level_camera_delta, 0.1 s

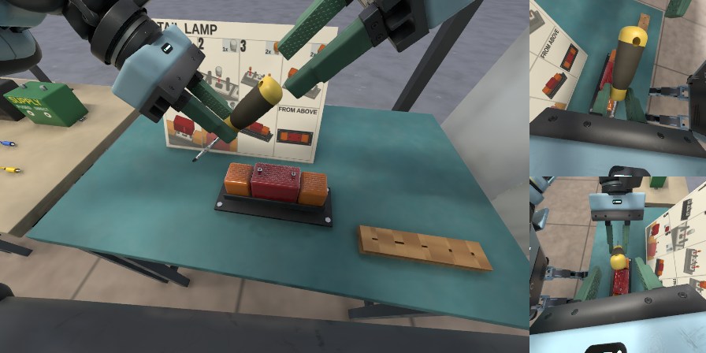R 32 84 220, -71 70 5, -8 -15 99, 60. L -52 171 227, 66 75 -5, -7 0 -100, 27. Base. Head 4 52. Camera 384, 0 79 62, 100 0 0

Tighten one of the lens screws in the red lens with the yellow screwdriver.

R486522502499500500500 L500500500500500500490 B500500500
